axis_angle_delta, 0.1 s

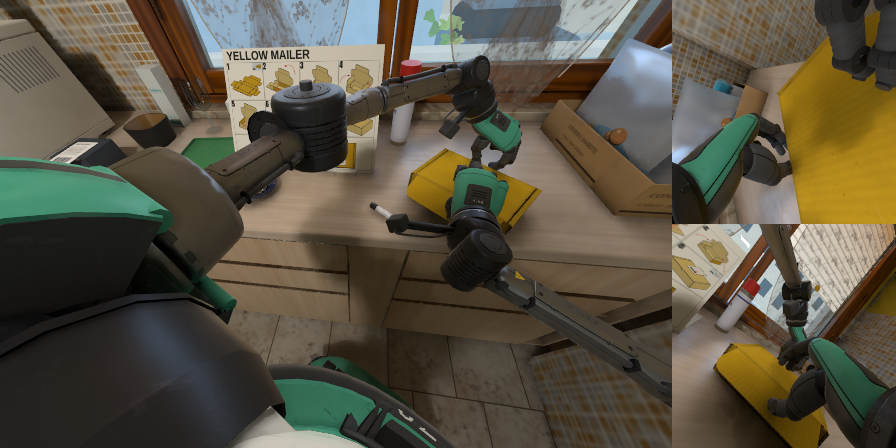R 510 43 86, 65 10 -75, 74 13 66, 52, tips 15 12 124, 24 79 126, 6 79 125, -10 40 66, -21 39 59. L 684 16 60, 33 -1 -94, 2 100 0, 13, tips 14 -33 125, 24 -61 126, 7 -61 125, -10 -40 66, -22 -39 59. Base. Head 34 46. Camera 108 45 414, 50 39 -77, 56 -83 -6

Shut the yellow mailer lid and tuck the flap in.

right position: 1.0 -0.3 -1.0; rotation: 0.21 -0.98 0.00 2.7; gripper: 5.3; thumb: 0.1 -0.1 0.0; index: 0.0 0.0 0.0; middle: 0.0 0.0 0.0; ring: -0.1 0.0 0.0; little: 0.0 0.0 0.0
left position: 0.0 -0.1 -0.3; rotation: -0.07 0.97 -0.22 0.4; thumb: 0.1 -0.1 0.0; index: 0.0 0.0 0.0; middle: 0.0 0.0 0.0; ring: 0.0 0.0 0.0; little: 0.0 0.0 0.0
base: 0.0 0.0 0.0
